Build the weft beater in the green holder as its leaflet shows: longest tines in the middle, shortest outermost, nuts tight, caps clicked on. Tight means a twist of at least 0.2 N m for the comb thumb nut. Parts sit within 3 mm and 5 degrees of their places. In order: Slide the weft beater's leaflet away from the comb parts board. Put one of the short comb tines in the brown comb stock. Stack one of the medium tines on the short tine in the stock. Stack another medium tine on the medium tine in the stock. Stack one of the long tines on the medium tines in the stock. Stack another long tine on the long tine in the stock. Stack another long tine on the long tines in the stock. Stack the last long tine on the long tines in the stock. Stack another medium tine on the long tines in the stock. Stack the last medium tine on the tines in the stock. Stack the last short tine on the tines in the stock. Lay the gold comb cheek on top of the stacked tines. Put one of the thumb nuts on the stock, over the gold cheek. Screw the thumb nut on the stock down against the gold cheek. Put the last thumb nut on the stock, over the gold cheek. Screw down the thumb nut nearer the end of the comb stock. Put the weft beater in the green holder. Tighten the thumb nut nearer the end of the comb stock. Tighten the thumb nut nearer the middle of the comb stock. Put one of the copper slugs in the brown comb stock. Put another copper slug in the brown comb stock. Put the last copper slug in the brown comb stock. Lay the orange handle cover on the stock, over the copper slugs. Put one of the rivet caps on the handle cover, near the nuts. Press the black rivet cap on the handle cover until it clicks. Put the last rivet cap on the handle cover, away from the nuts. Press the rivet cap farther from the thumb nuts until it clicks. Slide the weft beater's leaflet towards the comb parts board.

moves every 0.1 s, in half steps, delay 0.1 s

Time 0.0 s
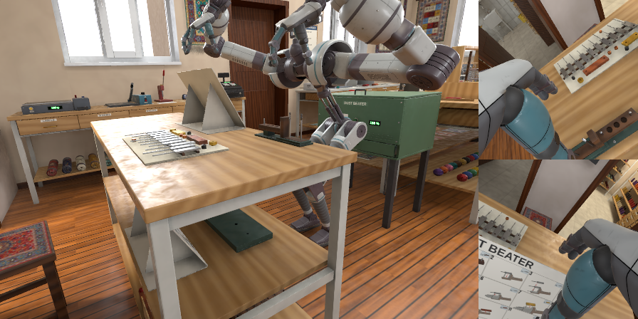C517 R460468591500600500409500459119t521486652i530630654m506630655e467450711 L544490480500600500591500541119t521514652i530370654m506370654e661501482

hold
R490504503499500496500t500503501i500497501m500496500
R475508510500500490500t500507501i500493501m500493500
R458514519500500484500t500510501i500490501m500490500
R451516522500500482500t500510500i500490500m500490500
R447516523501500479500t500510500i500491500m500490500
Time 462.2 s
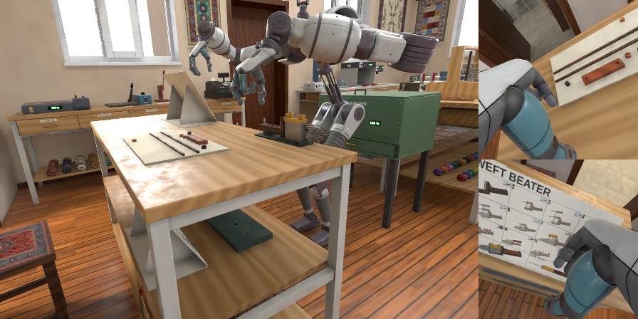C517 R452488668530595496412526460050t521523653i530593655m506593655e503464782 L505520480500600500581500559046t521491653i523404643m508446593e643489483

L359510515498504501500t502489484i502508495e350556523
L359512515498504501500t502490483i501509499e355542529
L361518517498504501500t501491488e360532535
L362522515497504503500t501491495i501505500
L362526515497504503500t500491499i501505500
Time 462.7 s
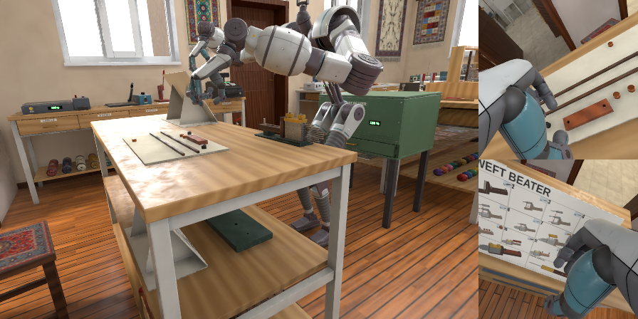C517 R451488668530595496412526460050t521523653i530593655m506593655e503464782 L473523483501600501582498557024t524475635i525416636m508446593e604503490

L364532514
L364536514497504503500t500498500
L365542513497504503500t500498500
L367544512497504503500t500497500e386486560
L370546512t500500499e389478563
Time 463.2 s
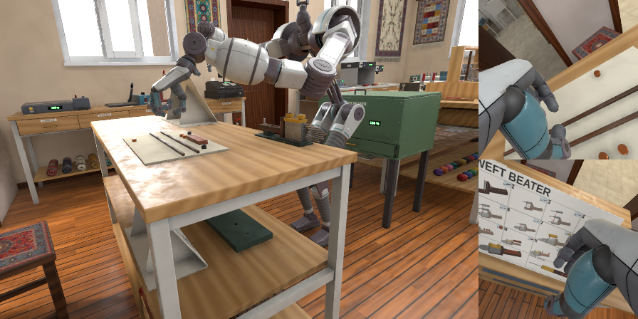C517 R451488668530595496412526460050t521523653i530593655m506593655e503464782 L435532488502600501585498553012t524466634i526421636m508446593e571505503

L374544511498502504500t500498498i500503498m500500499
L391542510498502504500t500499500i499500500m500499500
L411532506498502504500t500499500i500501499m500499500
L436526501t500499501i500498501m500500501
L457516499i500499500
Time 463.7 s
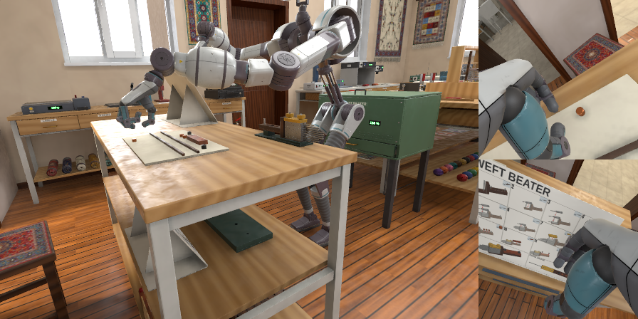C517 R451488668530595496412526460050t521523653i530593655m506593655e503464782 L406542492502600501586498551010t524464633i526422635m508445593e543498521

L479510497497500503500
hold
hold
L502502496
L500502497
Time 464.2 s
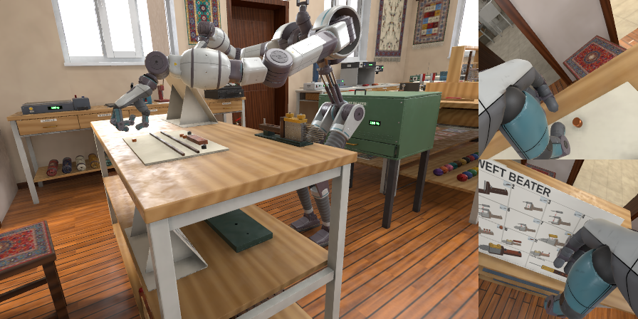C517 R451488668530595496412526460050t521523653i530593655m506593655e503464782 L402544492501600500586499551010t524463633i526421635m508446593e537494527

L500508503500496500500
L496516511501492502500
L493526516500488503500
L493530519498486501500
L494530515500488500500
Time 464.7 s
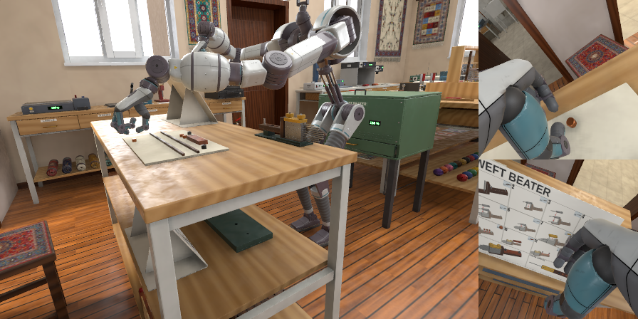C517 R451488668530595496412526460050t521523653i530593655m506593655e503464783 L401547494500600500583500556010t524463633i526421635m508446593e537496528

L498524507
L501520502
L500518500
L500518500
L500514500
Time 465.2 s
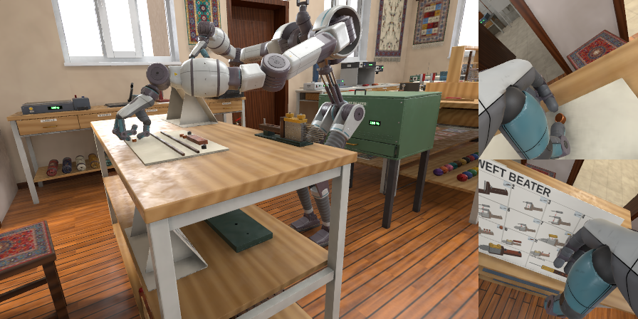C517 R451488668530595496412526460050t521523653i530593655m506593655e503464782 L401553495500600500581500559010t524463633i526421635m508446593e536498531

L500510500
hold
Li500500501
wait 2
Lt500496500i500503501
Lt500495500i500505501
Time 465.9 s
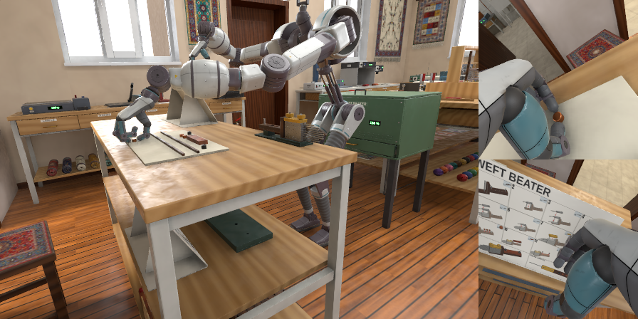C517 R451488668530595496412526460050t521523653i530593655m506593655e503464782 L401555495500600500581500559009t524463633i526421635m508446593e536499531

hold
Lt500497500i501505500
Lt500502499i500501499
Lt500499499i500502499m500500498
Lt500497498i500504498m500501496
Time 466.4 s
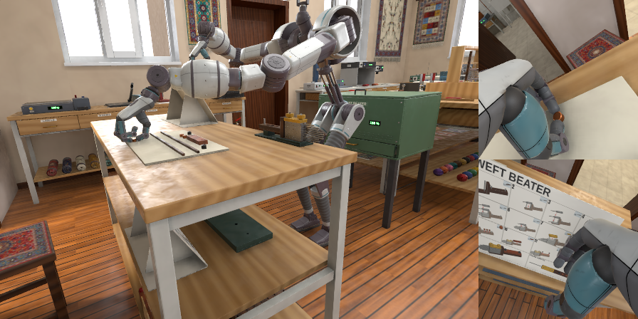C517 R451488668530595496412526460050t521523653i530593655m506593655e503464783 L401555495500600500581500559003t524459634i527426635m508446593e536499531

Lt501495498
Li501504499m500500496
Lt500497499i500502499m500500496
Lt500498500i500502500m500500496
Lm500500496
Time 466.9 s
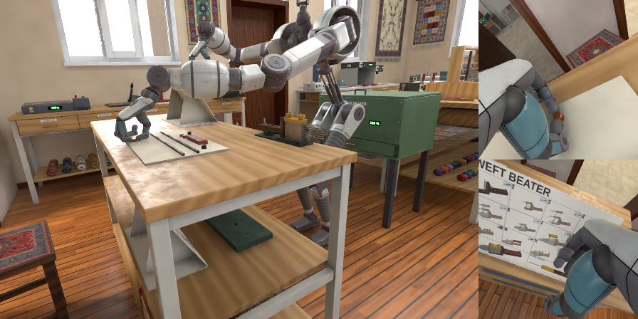C517 R451488668530595496412526460050t521523653i530593655m506593655e503464783 L401555495500600500581500559002t524459633i527427635m509446587e536499531

Lm500499497
L500490500t500497498m500499498
L500472500t501496498i501503499m500499498
L513456500t500498499i500502499m500499498
L534448498m500500499e540506454
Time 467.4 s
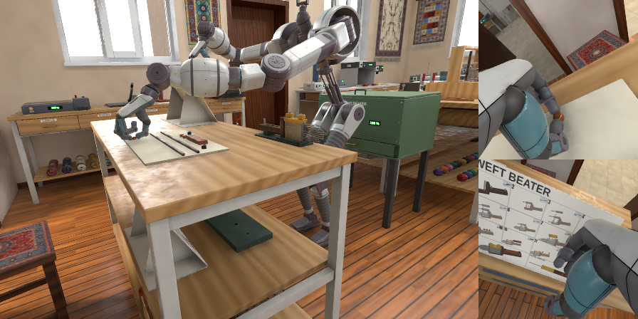C517 R451488668530595496412526460050t521523653i530593655m506593655e503464783 L401551495500600500581500559002t524459632i527427635m509445582e536499531

L569452495500502500500m500500501e570522431
L596454493e595534421
L619460493502504499500t501497499i501503498m501500500e611538418
L630458494t501496499i501504498m500500498e617530419
L637456493m500500497
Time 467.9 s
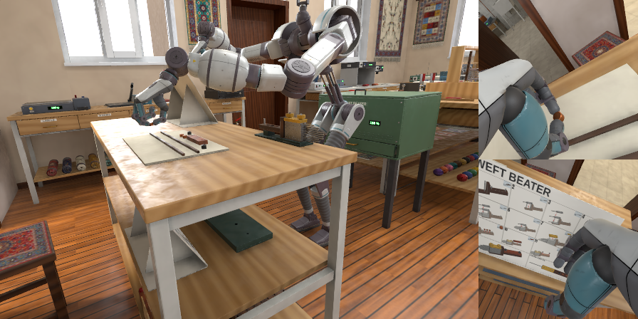C517 R451488668530595496412526460050t521523653i530593655m506593655e503464783 L419540494499600499581502558002t524459633i527427635m509445582e555505514

L640460493503504497500t501495498i501505498
L641466492
L641472492502504496500e626496442
L641478492502504496500m500499499e629488445
L643480491502504496500e634482451
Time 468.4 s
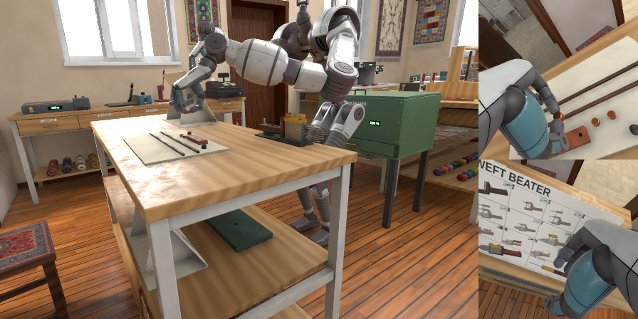C517 R451488668530595495412526460050t521523653i530593655m506593655e503464783 L458530492499600498583502556002t525458633i527428635m509445579e588509497

L645488494e639476458
L644490492503504497500
L647496493
L646496491503504497500
L634496493
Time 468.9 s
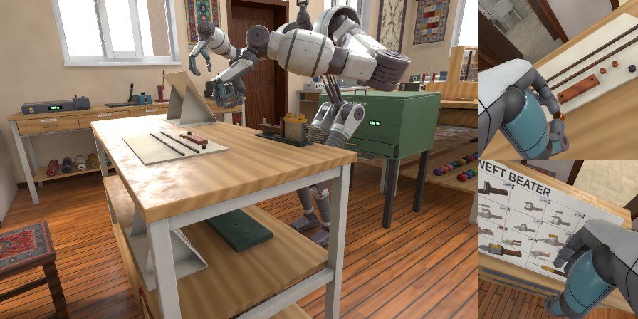C517 R451488668530595495412526460050t521523653i530593655m506593655e503464783 L491527491499600499584502554002t525458633i527428635m509444579e625501486

L621498493503504497500e635394484
L610500495e622376490
L600498495e608358496
L590498496502502499500
L573514497
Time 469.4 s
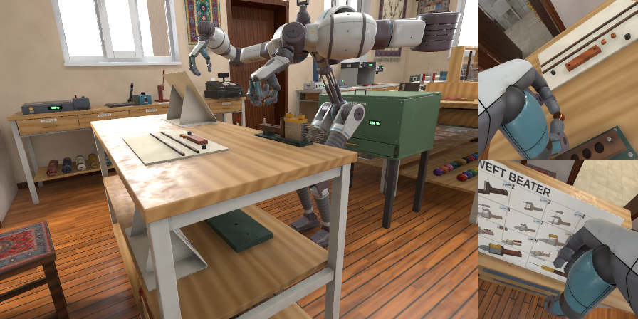C517 R451488668530595495412526460050t521523653i530593655m506593655e503464783 L521527489499600499586501551002t525458633i527428635m509444579e658474483

L554540497
L533564499
L513572497t501498500i500503499m500501501
L502564499502500499500i500502499m500501502
L500546500m500501503
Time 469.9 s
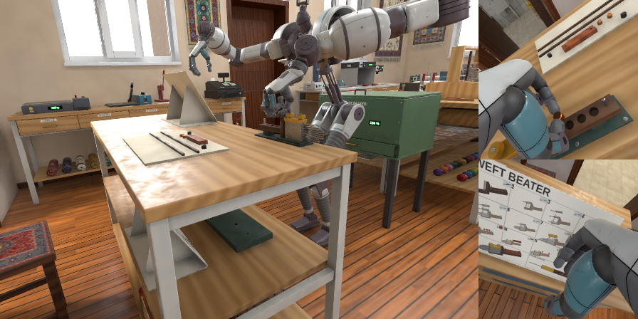C517 R451488668530595496412526460050t521523653i530593655m506593655e503464783 L533539489500600500586500551002t525459633i527427635m509444579e667454484

L501526502m500501503
hold
L500500500
hold
hold
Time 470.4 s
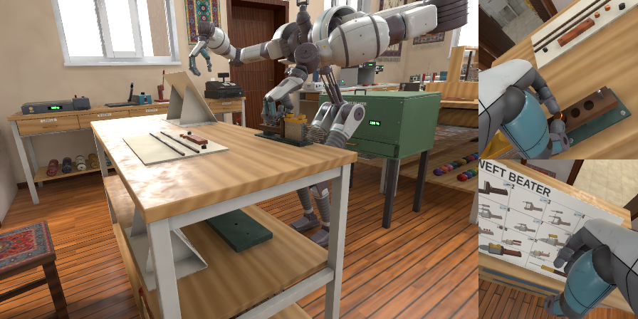C517 R451488668530595496412526460050t521523653i530593655m506593655e503464782 L534544489500600500586500551002t525459633i527427635m509446583e667458484

L499504498
L500508497
L500510497
L499510498
L500508500
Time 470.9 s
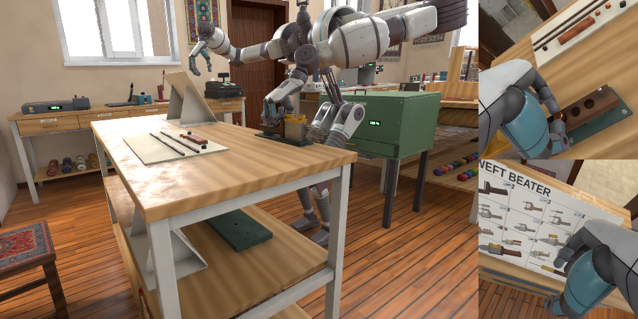C517 R451488668530595496412526460050t521523653i530593655m506593655e503464782 L533545488500600500586500551002t525459633i527427635m509446583e666459484

L500504500
Lt500497499m500500501
Li500503500
Lt500496498i500504499m500499499
L501502502t500495498m500499497
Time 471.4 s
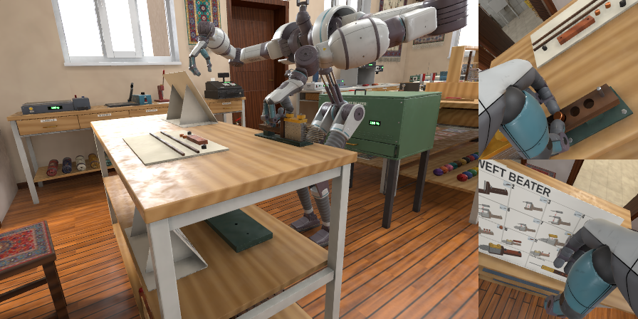C517 R451488668530595496412526460050t521523653i530593655m506593655e503464782 L533546488500600500586500551002t525459633i527428635m509446583e666460484

L501502504
Lt501494498i501505499m500500497
hold
Li501505498
hold
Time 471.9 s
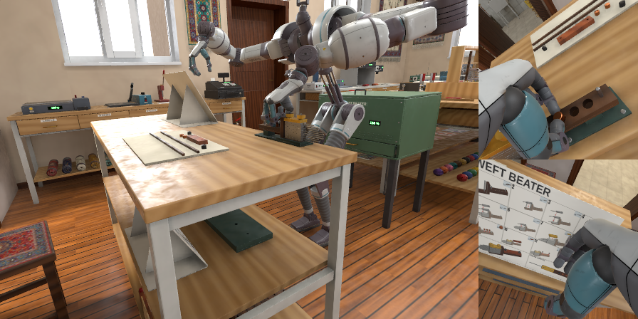C517 R451488668530595496412526460050t521523653i530593655m506593655e503464782 L533546489500600500586500551002t525458633i527428635m509445579e666460484

hold
L500500500
hold
L500498500
Lt500496498i500503499m500499500
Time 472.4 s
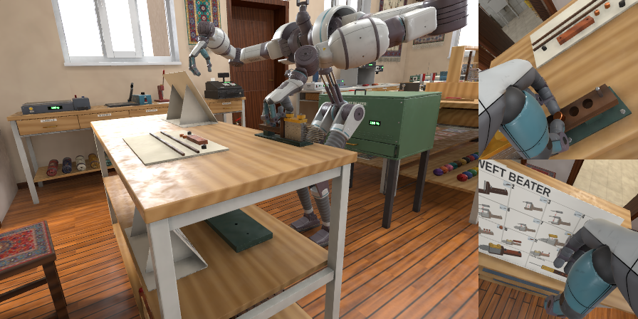C517 R451488668530595496412526460050t521523653i530593655m506593655e503464783 L533546489500600500586500551002t525458633i527428635m509445579e666460484

Lt500497499i500502500m500500501
Lm500500503
Lm500501503
Lt500499499i500501499m500500501
Lt500500499i500500499m500499498
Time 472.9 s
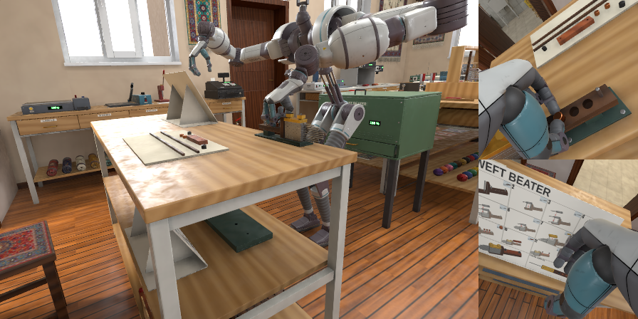C517 R451488668530595496412526460050t521523653i530593655m506593655e503464783 L533545489500600500586500551002t525459633i527427636m509445582e666460484

Lt500501500
Li500499500m500500498
Lt500501500
Lt500502500i500498500
Lt500503500i499497500
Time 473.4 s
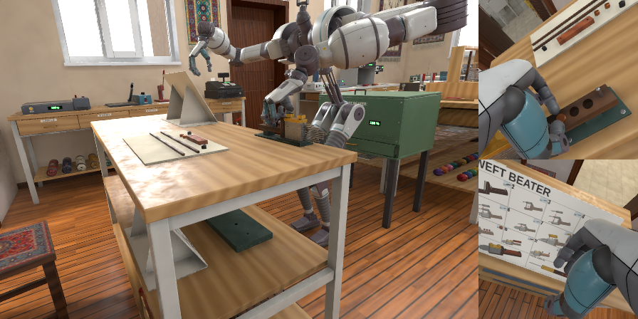C517 R451488668530595496412526460050t521523653i530593655m506593655e503464782 L533545489500600500586500551005t524460633i527426636m509444579e666460484

Lt500501500i499496500m500501506
Li500498500m500500507
Lm500500507
Lm500501505
Lm500501503
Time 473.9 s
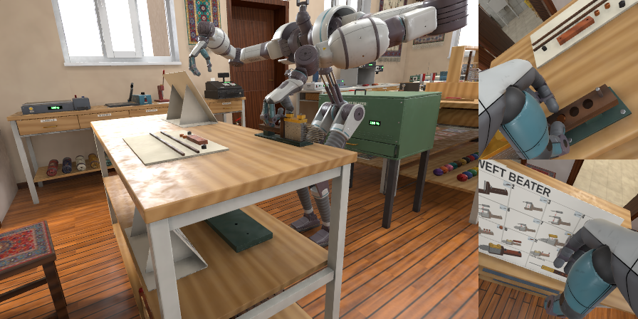C517 R451488668530595496412526460050t521523653i530593655m506593655e503464782 L533545489500600500586500551008t524462633i526422636m509445586e666460484

hold
hold
L500482500t500501500i500498500
L500460500
L500434500m500500501
L498420501m500500503
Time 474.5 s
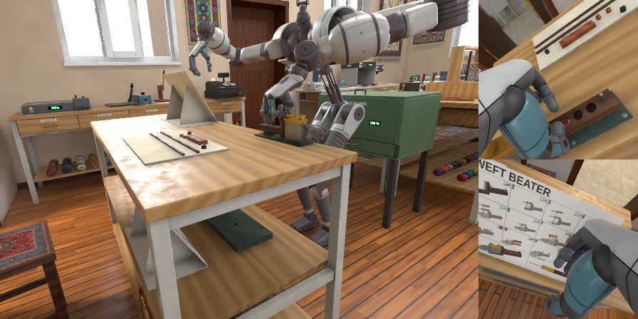C517 R451488668530595496412526460050t521523653i530593655m506593655e503464782 L533540489500600500586500551009t524462633i526421636m509446589e667457484

L490420503502496499500m500500503
L474436506502492499500m500500503
L454466510500486500500e463600489
L439492511500480500500e434636490
L427504516500476500500e407648494
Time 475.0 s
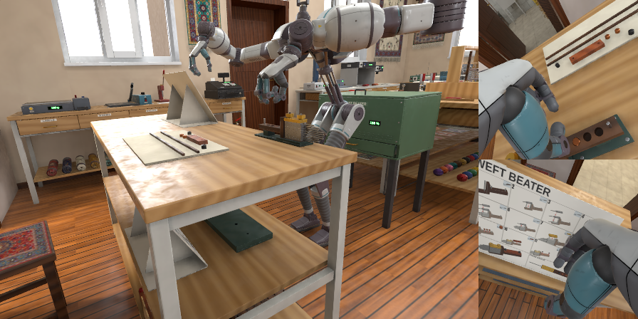C517 R452488668530595496412526460050t521523653i530593655m506593655e503464783 L527525490500600500582500557009t524463633i526421636m509446593e665461483

L419506518499472498500e386646501
L413504520497470500500
L405506524497468500500
L397510526497466500500
L390514527497464500500
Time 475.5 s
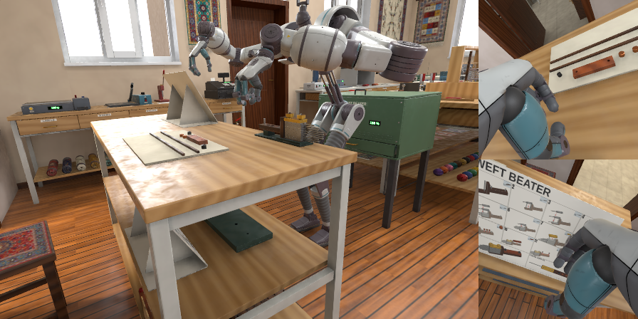C517 R451488668530595496412526460050t521523653i530593655m506593655e503464782 L506526495500600501565499576009t524463633i526421636m509446593e636495484

L390520527499462498500
L392526527499462498500e349550547
L392530527497464500500e359536552
L394532526496464501500e365528557
L395536524496464501500e372524562
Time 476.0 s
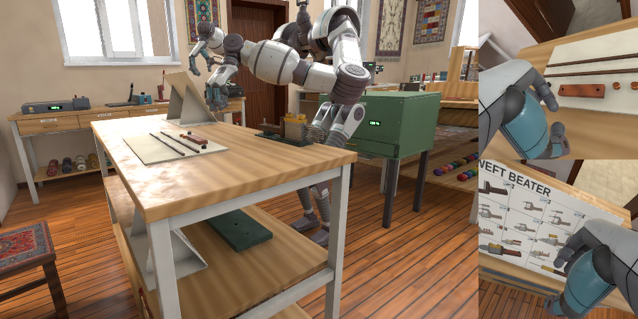C517 R451488668530595496412526460050t521523653i530593655m506593655e503464782 L478531501500600501537499593009t524463633i526420636m509446593e598511495

L397540526497464500500e377518565
L398540525497466500500
L409538521497468500500
L423534517496472501500
L443526513497480503500
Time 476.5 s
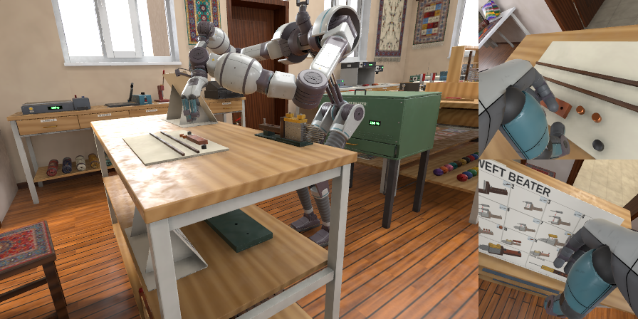C517 R451488668530595496412526460050t521523653i530593655m506593655e503464782 L454540507501600501508499600009t524463633i526420636m509446593e567515512

L462518508497488503500
L481512503498494501500
hold
hold
hold
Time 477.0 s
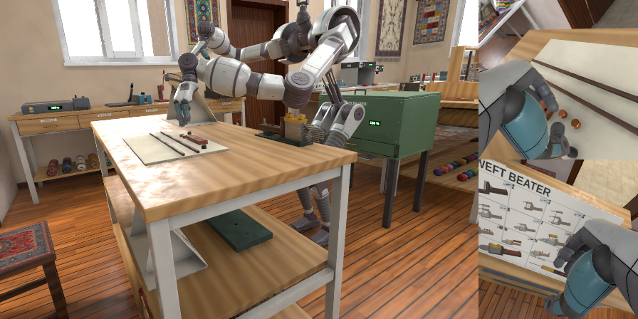C517 R451488668530595496412526460050t521523653i530593655m506593655e503464782 L447544509501600500500500600009t524463633i526420636m509446593e558515519

L494510502500496500500
L490520503500490500500
L484530506500486500500
L484532506498486501500
L488528505498490501500
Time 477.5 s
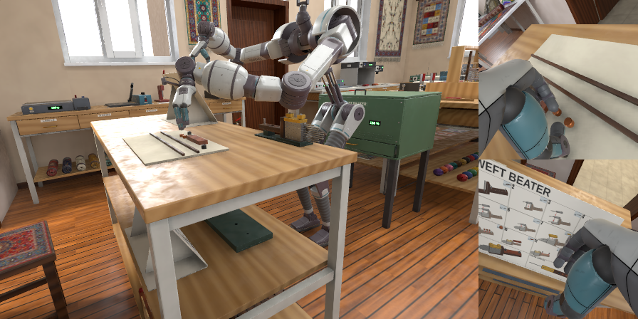C517 R451488668530595496412526460050t521523653i530593655m506593655e503464782 L444548509500600500493500600009t524463633i526420636m509446593e555516522

L494522502e495502507
L500518500500498500500
L502516499
L500516500
L500514500
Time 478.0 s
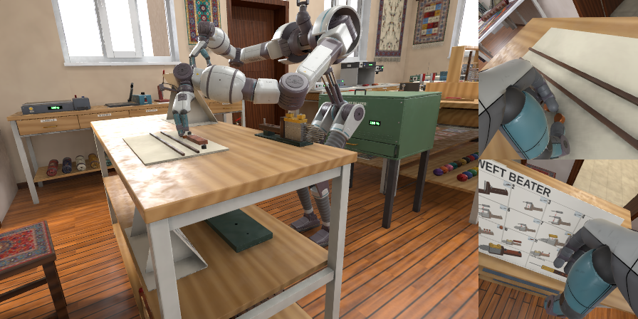C517 R451488668530595496412526460050t521523653i530593655m506593655e503464782 L443553510500600500489500599009t524463633i526421636m509446593e554517525

L500510500
hold
hold
Lt500497500i500503500
Lt500495500i500505500
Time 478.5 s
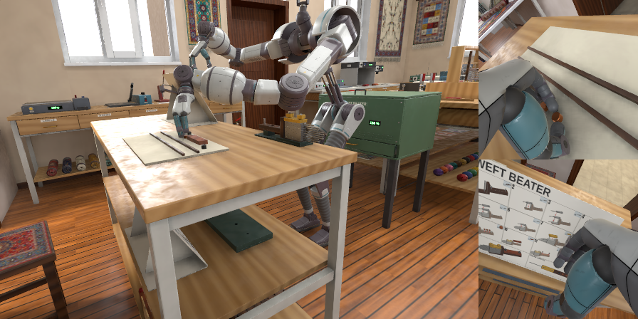C517 R451488668530595496412526460050t521523653i530593655m506593655e503464782 L443555510500600500489500599009t524463633i526421635m509446593e554518525

hold
Lt500497500i500504500
Lt500502500i500501500
Lt500500499i500502499m500500499
Lt501497498i501503498m500501496
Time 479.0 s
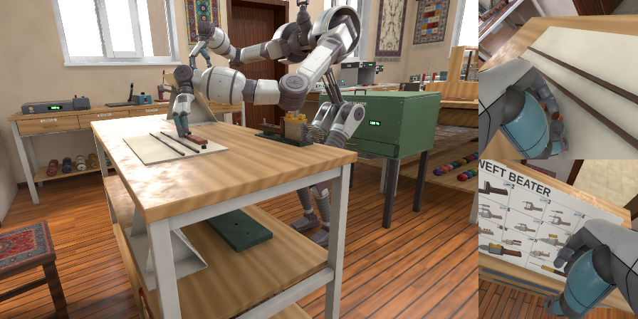C517 R451488668530595496412526460050t521523653i530593655m506593655e503464782 L443555510500600500489500599004t524460633i527425635m509446593e554518525

Lt501495498i501504499
Lt501495498i501504499m500500496
Li500504499m500500496
Li500505499m500500496
Lt500495499m500500496
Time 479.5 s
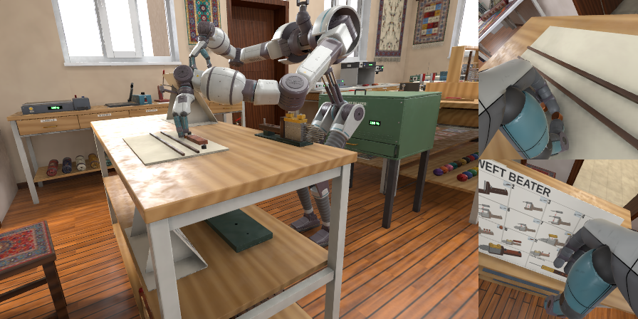C517 R451488668530595496412526460050t521523653i530593655m506593655e503464783 L443555510500600500489500599001t525458632i527427635m509446587e554518525

Lm500500496
L500494500
L500478500t501495498m500499497
L509460498500502500500
L522446498500508500500
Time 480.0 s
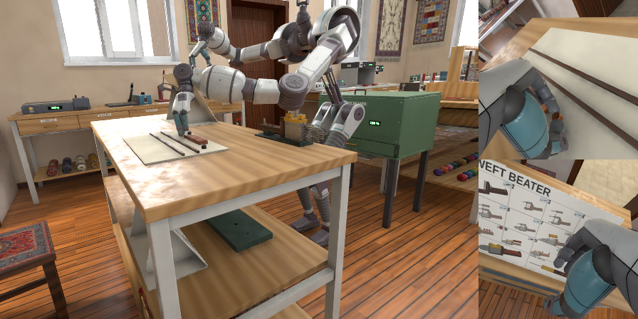C517 R451488668530595496412526460050t521523653i530593655m506593655e503464783 L443553510500600500489500599001t524458633i527427635m509446581e554518525

L543444493500516500500i501505497m500499498e544490453
L566446489500526500500
L587452483502532499500
L597454482502536499500
L598452481502538499500
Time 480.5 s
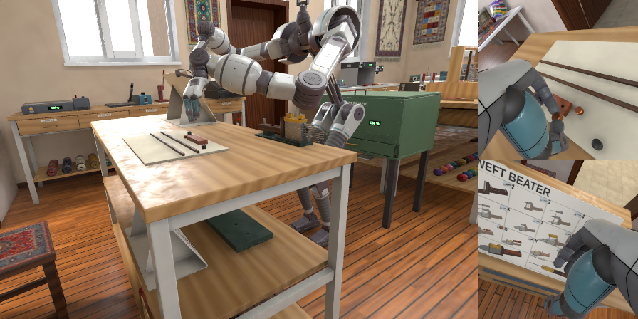C517 R451488668530595495412526460050t521523653i530593655m506593655e503464783 L459539507500600499509501600002t524458633i527427635m509445579e567516513

L600458482502538499500e616482430
L602466483502538499500e621476433
L604472481502538499500e628472438
L604478481503540497500
L601484481503540497500
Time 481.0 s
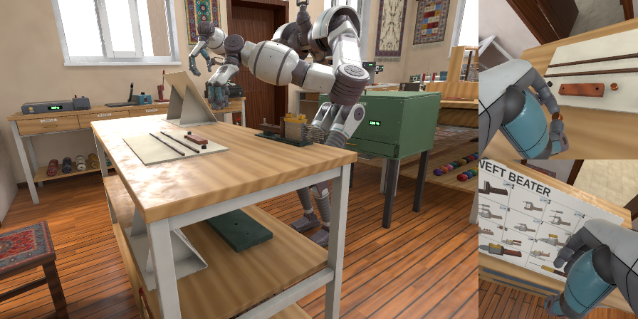C517 R451488668530595495412526460050t521523653i530593655m506593655e503464783 L485529503500600499542501591002t524458633i527427635m509445579e597512496

L601490481503540500500
L604494481503538500500
L604494481503538500500e655412468
L597496482502536499500e649392473
L590496483503534500500
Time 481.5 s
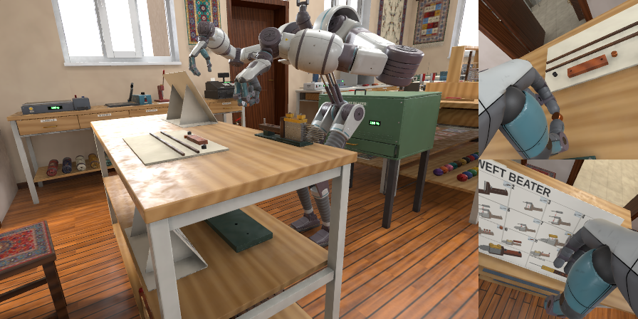C517 R451488668530595495412526460050t521523653i530593655m506593655e503464783 L508527499500600499568501573002t524458633i527427635m509445579e635498485

L582498486503532500500
L575502487503528500500
L556524490503522500500
L536548493503514500500
L517568496503508500500
